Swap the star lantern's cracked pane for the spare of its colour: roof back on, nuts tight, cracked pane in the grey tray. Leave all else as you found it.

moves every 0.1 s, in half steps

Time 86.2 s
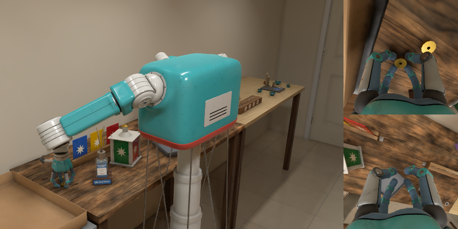C520 R474643717474595518585514550024t500481623i519500623m500519623r481500623e554608736 L388707591500600500438500579030t500522622i522500622m500478622r479500622e404621528

L502480499i510500501m500484501r488500501
L500458500501502502500t500508501m500491501r491500501
L502438499503506505500m500497500r496500500e490460480
L503414498506510513500m500501500
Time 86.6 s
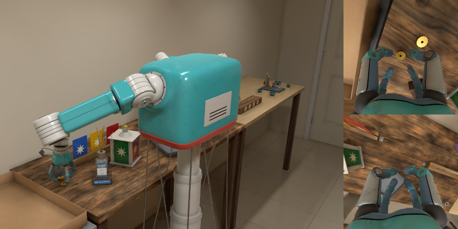C520 R474643717474595518585514550024t500481623i519500623m500519623r481500623e554608736 L388697591497600502441496580051t500531623i531500623m500467623r468500623e403616525

L506398499511514521500t500501500i501500500
L505386497513518529500
L503378498512520530500
L503376498505520523500
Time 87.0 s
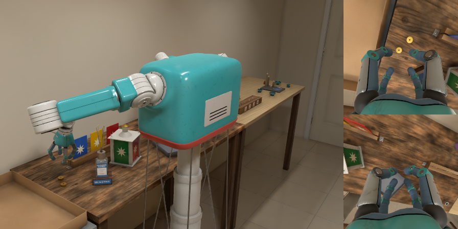C520 R474643717474595518585514550024t500481623i519500623m500519623r481500623e554608736 L388672591477596512455478587050t500531623i531500623m500468623r468500623e403602515

L503376501499520514500
L504376502497520507500
L508380505495520503500
L521394520497522502500
